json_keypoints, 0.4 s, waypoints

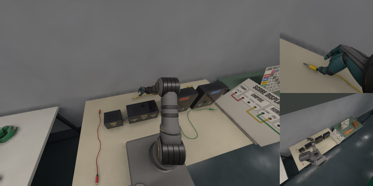R 588 5 72, 7 51 -86, 100 -4 6, 17, tips 13 18 104, 13 60 106, 5 36 62. Base. Head -14 49. Camera 16 140 758, 64 -16 -76, -24 -97 0
{"arm": {"points": [579.7, -56.3, 174.7, 569.4, 5.8, 70.8, 606.7, 4.5, 73.0], "thumb": [12.5, 18.3, 104.1], "index": [13.0, 60.3, 105.5], "middle": [5.2, 36.3, 62.0]}, "base": [0.0, 0.0, 0.000], "head": [-0.244, 0.857]}

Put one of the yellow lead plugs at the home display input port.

{"arm": {"points": [596.3, -22.5, 117.2, 576.6, 33.5, 11.2, 613.8, 34.4, 11.3], "thumb": [12.7, 18.3, 104.1], "index": [12.9, 60.0, 104.8], "middle": [5.1, 36.1, 62.1]}, "base": [0.1, 0.2, 0.000], "head": [-0.242, 0.856]}
